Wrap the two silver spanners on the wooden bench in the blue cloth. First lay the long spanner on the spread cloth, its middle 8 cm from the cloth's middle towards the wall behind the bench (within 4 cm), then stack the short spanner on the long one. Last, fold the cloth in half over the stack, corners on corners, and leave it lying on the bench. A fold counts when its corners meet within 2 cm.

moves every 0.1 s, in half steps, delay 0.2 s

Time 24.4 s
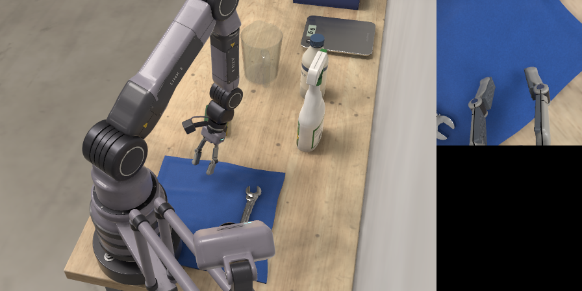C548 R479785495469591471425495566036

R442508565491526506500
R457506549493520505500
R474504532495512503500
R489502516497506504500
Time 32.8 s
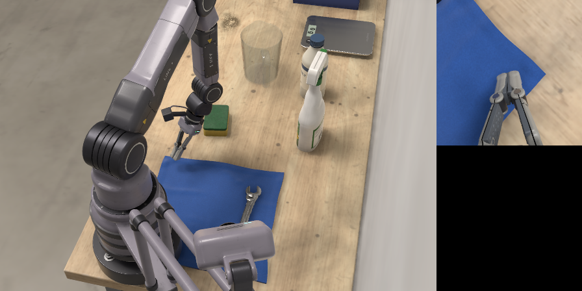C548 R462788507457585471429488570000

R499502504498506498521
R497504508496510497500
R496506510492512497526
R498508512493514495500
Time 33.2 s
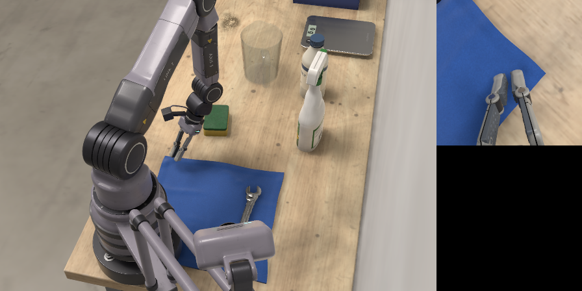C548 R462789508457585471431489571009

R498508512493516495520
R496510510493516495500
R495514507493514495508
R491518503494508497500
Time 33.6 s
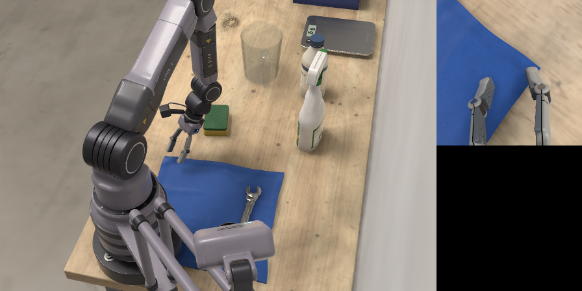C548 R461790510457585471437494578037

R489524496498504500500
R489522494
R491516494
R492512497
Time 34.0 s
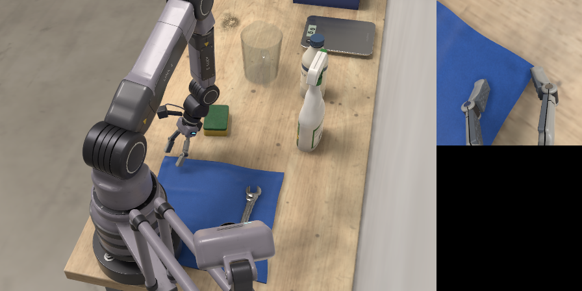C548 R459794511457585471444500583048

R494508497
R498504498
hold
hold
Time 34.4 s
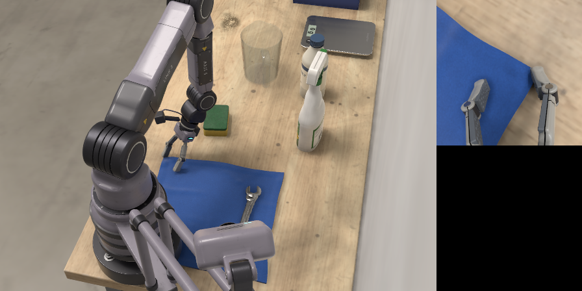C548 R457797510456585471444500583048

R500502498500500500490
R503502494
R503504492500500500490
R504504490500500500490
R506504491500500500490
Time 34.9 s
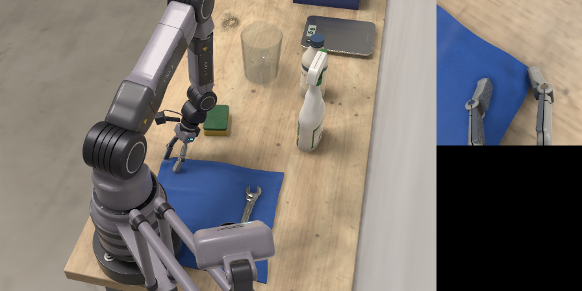C548 R458797509456585471444499583038

R506504491500500500490
R506504491500500498490
R506504491500500498490
R506506491500500500490
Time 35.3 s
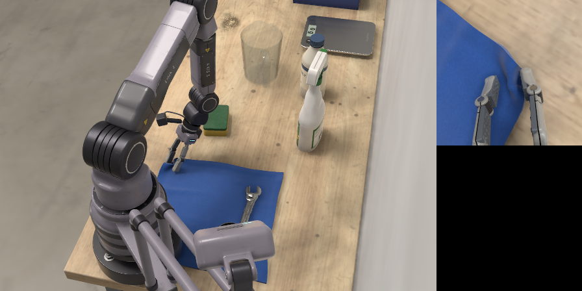C548 R459797508456585471444499583023

hold
hold
R500506498500500500495
R500504498500500500495
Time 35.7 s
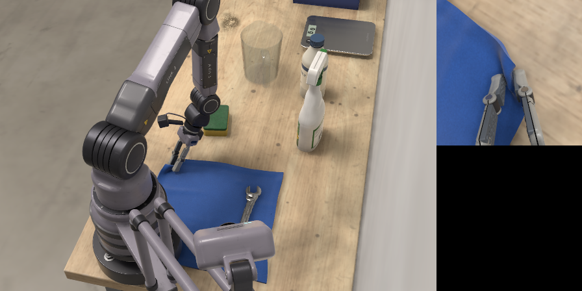C548 R460797506456585471444499583011

hold
hold
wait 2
R500504500500500500490
hold
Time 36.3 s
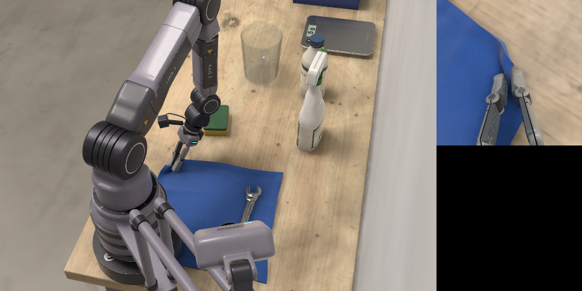C548 R460797506456585471444499583005

hold
hold
hold
hold
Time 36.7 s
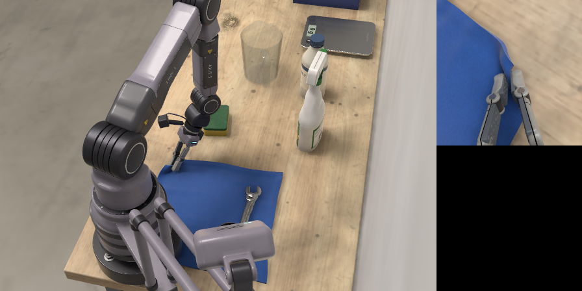C548 R460797506456585471445500583004

R502496500504494501500
R506484499508486503500
R515468497511476504500
R523454494516466503500
R534450492514460498500
R542452491512458490500
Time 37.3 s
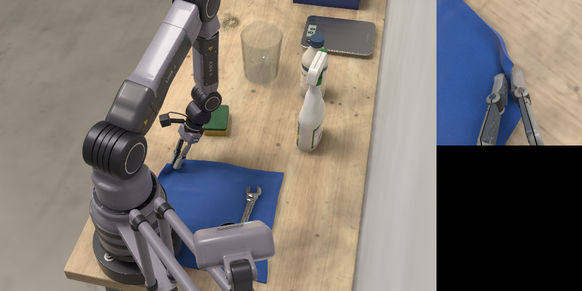C548 R462793506458586471436494577004

R546456490510458488500
R551462489510456490500
R553470485515458497500
R556478483520458501500
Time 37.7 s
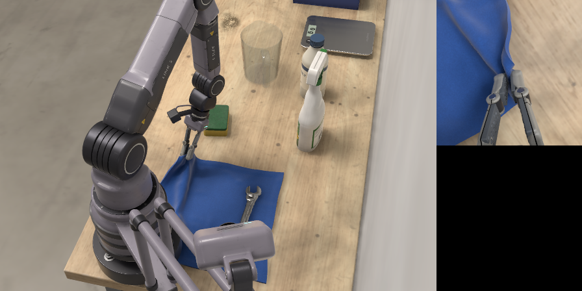C548 R470782504471591469416491553004

R558486484522458504500
R558492484523458506500
R558500484524458504500
R560508484524458502500
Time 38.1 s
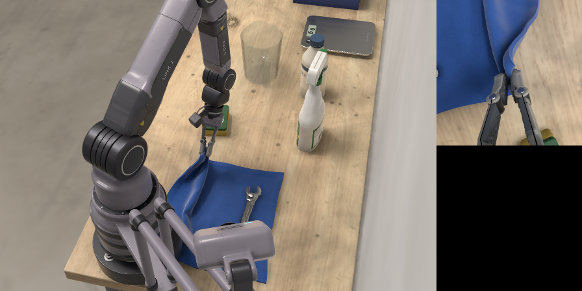C548 R483777500481595475403486522004

R560520484522456500500
R560528484519454497500
R559534486517454497500
R559540486514456498500
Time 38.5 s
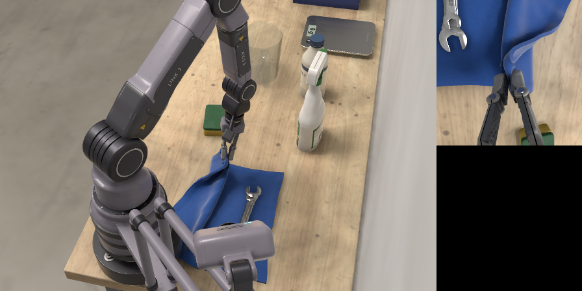C548 R496779497485598487402483487004

R555540485511464498500
R551536487506472499500
R543528489504482501500
R534520492502490500500
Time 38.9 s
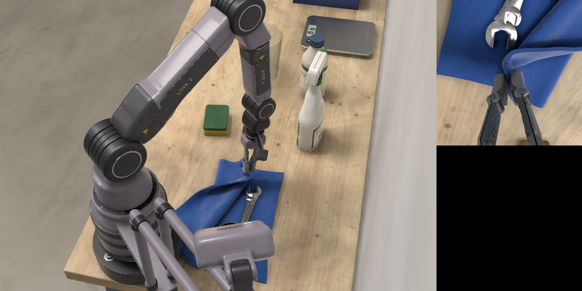C548 R509787493489599493411487456004

R523512496
R515506497502498498500
R507504497
R502502500500498500500
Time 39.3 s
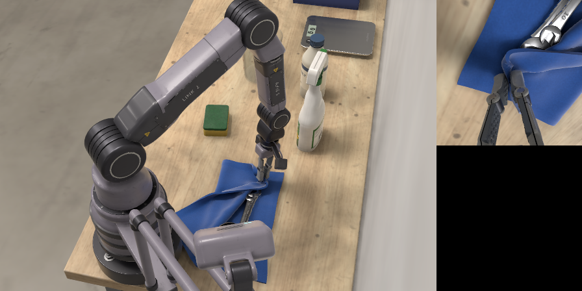C548 R517792492489599494416488448004

hold
hold
R504500499
R507502497
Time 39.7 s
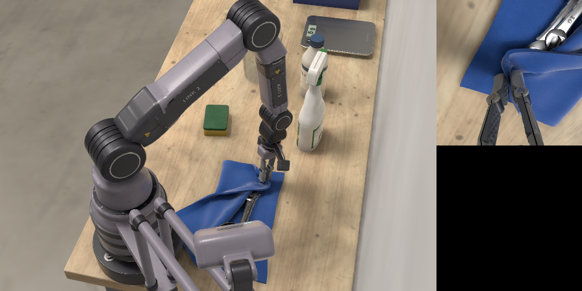C548 R518792491490599494416488447004

R509506497
R509504497500500500511
R505500497
R500498498500500500524
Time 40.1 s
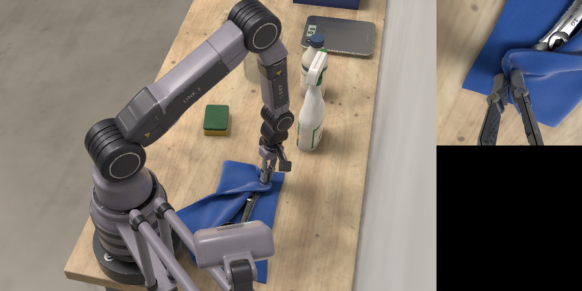C548 R519793491490599494416488447004

R500496500
R500492500
R500492500
R500492500
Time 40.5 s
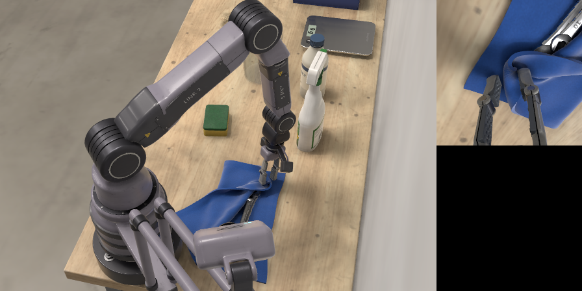C548 R520793491490599494416488447025

hold
hold
hold
R496492497
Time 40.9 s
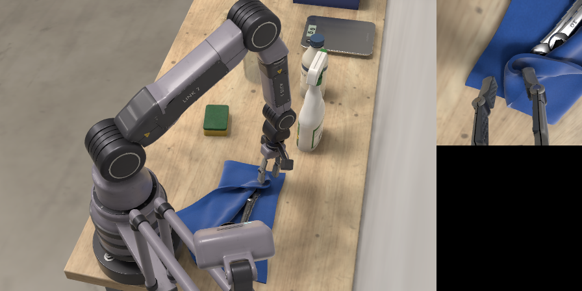C548 R520791491490599494416488447030

R490482496
R481472495498502502500
R471466491495508505506
R458468485490516510500
R445474480485524516513
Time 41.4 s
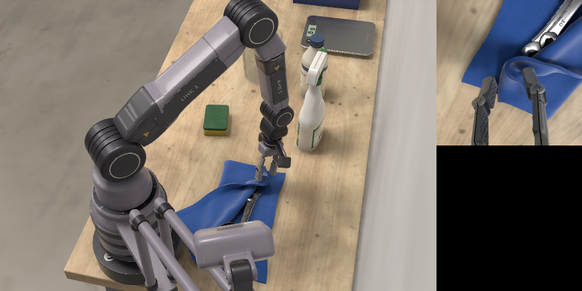C548 R517788490489599494416487447030

R435480478480528519500
R431486478475532518506
R429492475471532513500
R431498476468530507500
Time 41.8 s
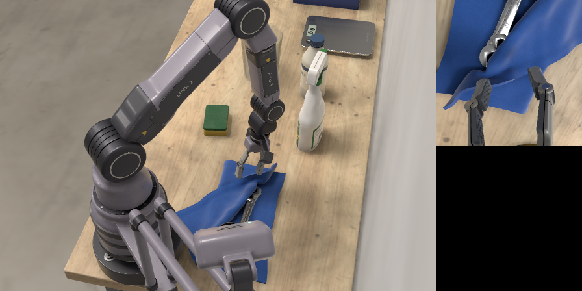C548 R508782486479597487411476461043

R433508476467526494500
R433516476466522484500
R435520476467520478500
R437522479468520472500
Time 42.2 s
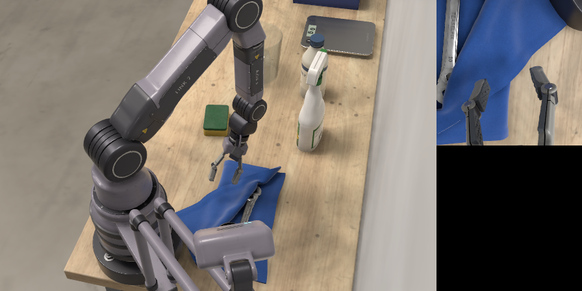C548 R490781480469590470406466493047

R439522479471518470500
R445520480475516471500
R460514485482512476500
R475508490489508484500
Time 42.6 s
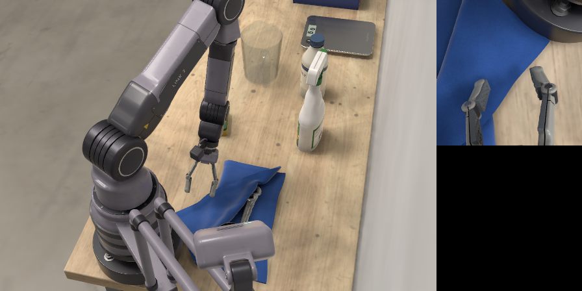C548 R478786476479587454402482510047

R487504494494504491500
R496502499
hold
hold
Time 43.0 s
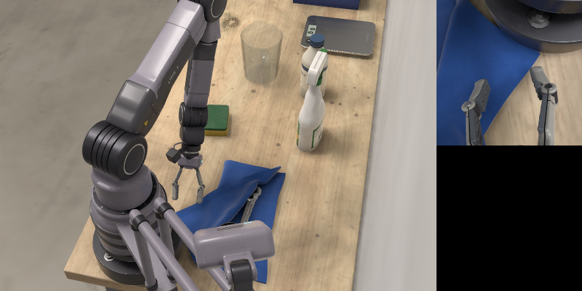C548 R470788473489583445402500519047

R499510494500502500500
R498520487500506500500
R497530481500508500500
R496534477500508500500
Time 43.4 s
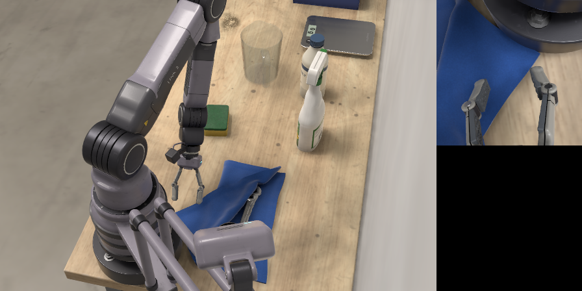C548 R470789473489583445402500519047

R498530479500506500500
R496522487500504500500
R497514491
R499508494
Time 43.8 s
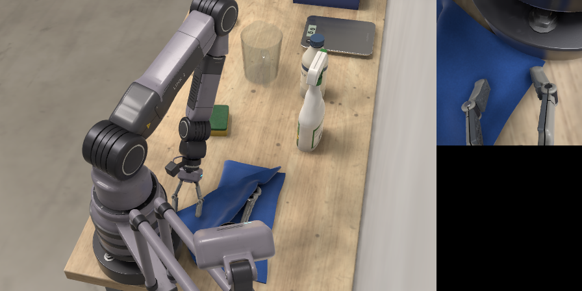C548 R469795468486583445403500524047

hold
hold
hold
R502506500500500500490
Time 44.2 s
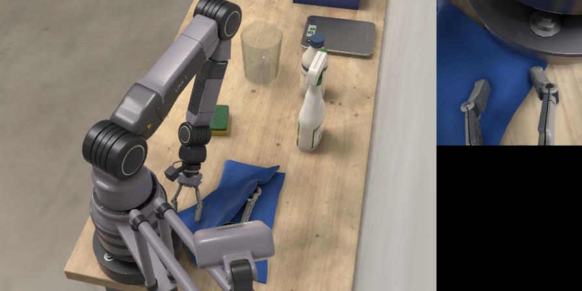C548 R469797467486583446403500526048

R506504501
R510504500500500500490
R512504500500500500490
R514504500500500498490
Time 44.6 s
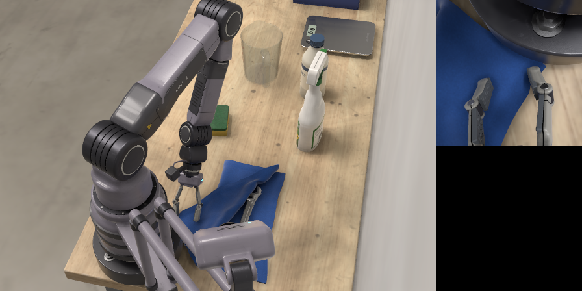C548 R469797466485583446403500526039

R514504500500498498490
R512504502500498500490
R512504502500500500490
R512504502500500498490
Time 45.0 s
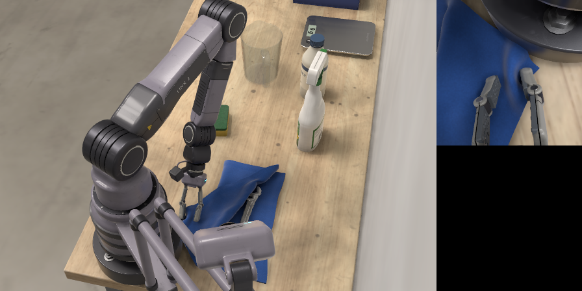C548 R471797466485583445403500525024

hold
R504506503500500498497
hold
R502504502
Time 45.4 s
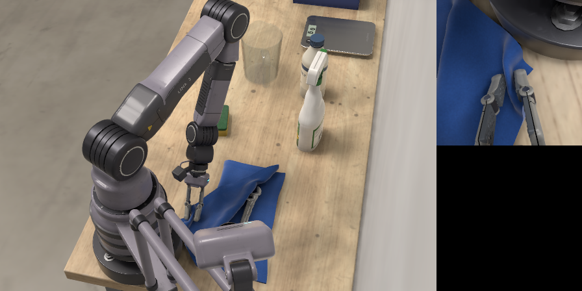C548 R473797466485582445403500526012

hold
R502506502502500500494
R502506502502500500494
hold
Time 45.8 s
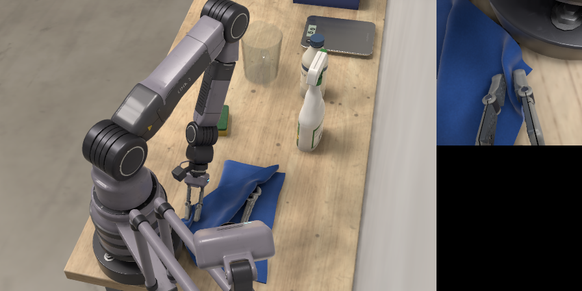C548 R473797466486582445403500526010

hold
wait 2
R502504502500500500490
hold
hold
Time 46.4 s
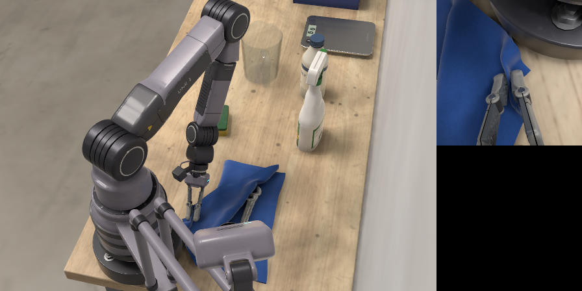C548 R473797466485583446403500526005

hold
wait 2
R502492500502500498500
R507478497504504499500
R515456486509512497500
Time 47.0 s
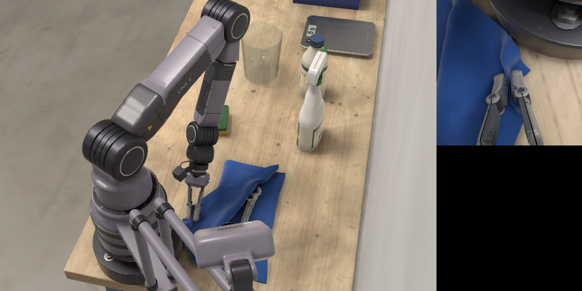C548 R473797466485582445403500526004

R522440479511518496500
R531438471514528500500
R541444463515536505500
R546454457518540503500
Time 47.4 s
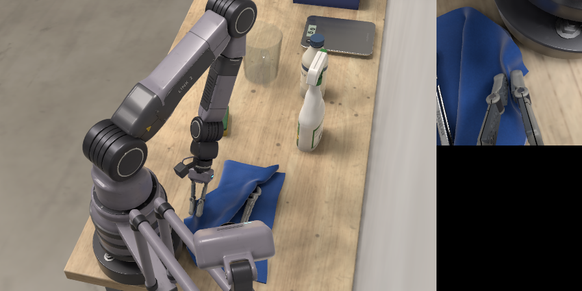C548 R476788463483586452406500534004

R548468458521540496500
R550486456524542488500
R550500456525542486500
R546512459520536491500
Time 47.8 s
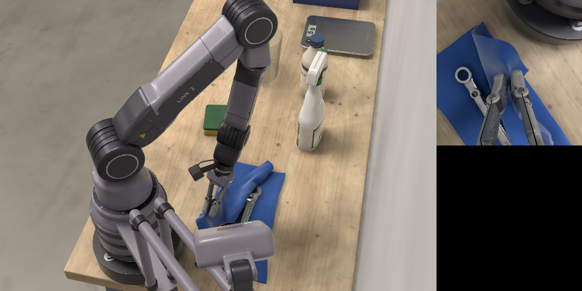C548 R486778454471591472420493559004

R541522463515532497500
R541532465514526500500
R543542465512520502500
R538546468508516503500
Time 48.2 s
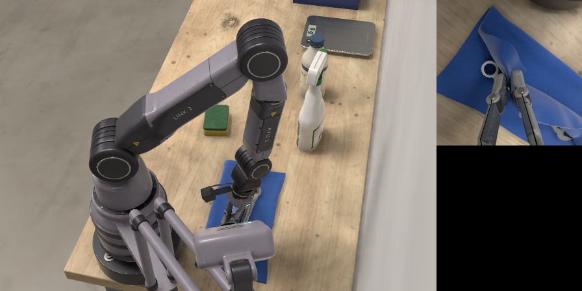C548 R496780445472596495439487578004

R531544473504510501500
R522534481
R514522490
R507512495
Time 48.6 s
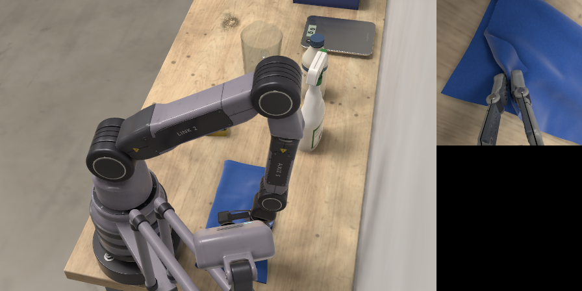C548 R504789438471596504449481584004

hold
hold
R500500500
hold
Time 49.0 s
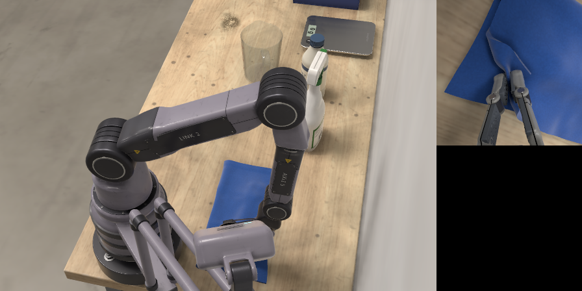C548 R506793436471596504449481584004

R502500498
R503500496
R505502493
R510504490
R510504490
R508504491
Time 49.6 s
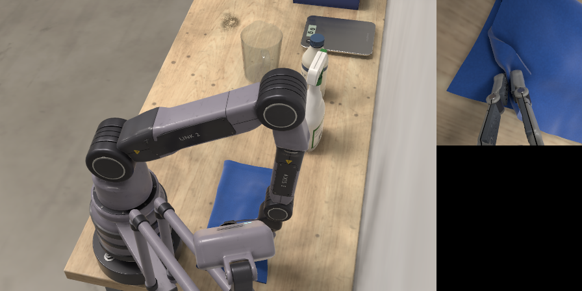C548 R507793436471596504449481584004

R505502495500500502511
R503498496
R500496498500502500522
R500494500
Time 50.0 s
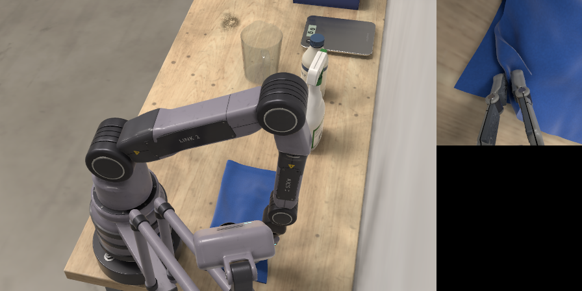C548 R509794434471596504449481584008

R500492500
R500492500
R500494500
hold
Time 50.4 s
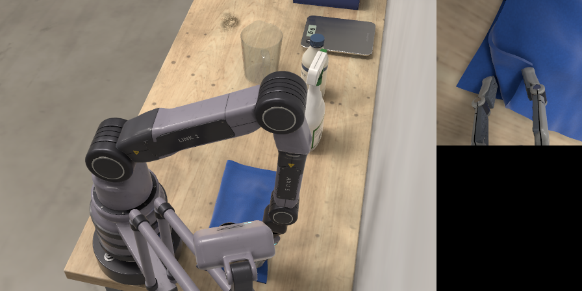C548 R509792434471596505450481584030

hold
hold
R500498500
R500490500
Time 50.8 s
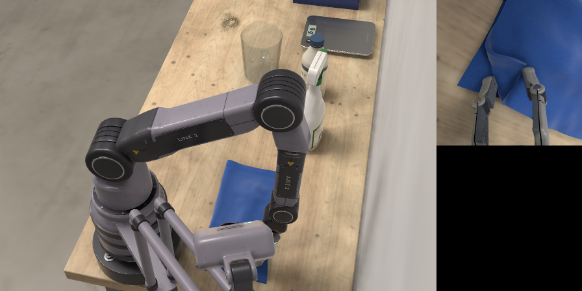C548 R509792434471596505450481584030

R500482500500498500506
R504468501500498498500
R508456499502496498514
R516450499503488494500
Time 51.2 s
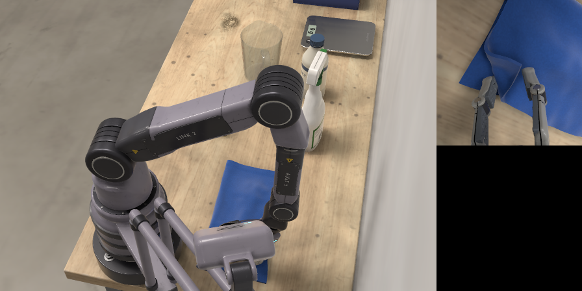C548 R509789434471596504449481584032

R527450499504480490512
R535450498504474489500
R541452497504472487515
R543452497504470487500
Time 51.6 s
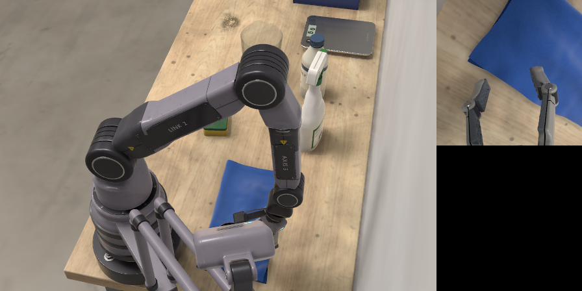C548 R513778433476597504439482577051

R541452499504470487513
R539456499504472489500
R535460498502474488507
R527470499501480492500
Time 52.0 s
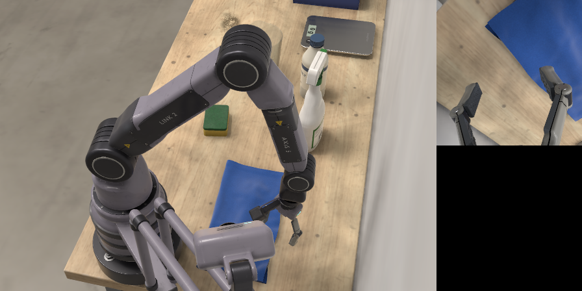C548 R523767433485599502422487561069

R516482499501488496500
R508492499
R502498500500498498500
R500500500
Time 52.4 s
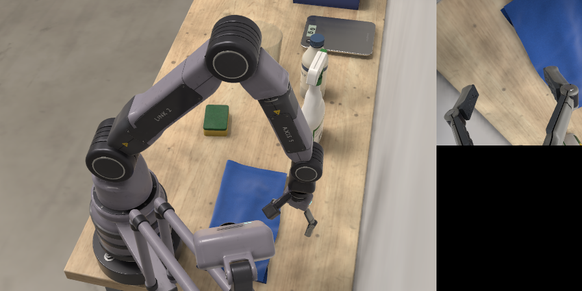C548 R528761432490599502414490550073

hold
hold
hold
hold
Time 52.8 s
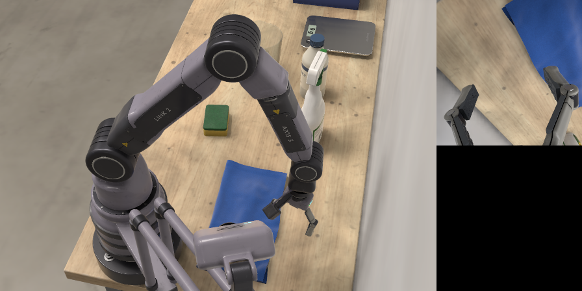C548 R528761432490600502414491549073

hold
hold
hold
hold
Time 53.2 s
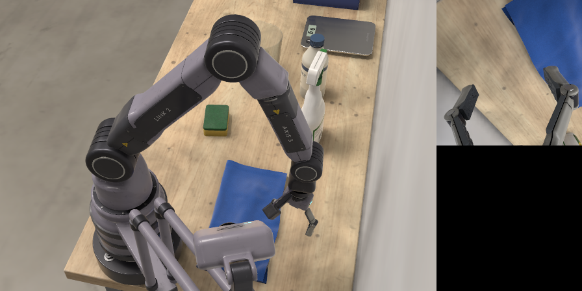C548 R528761432490600502414491549073

hold
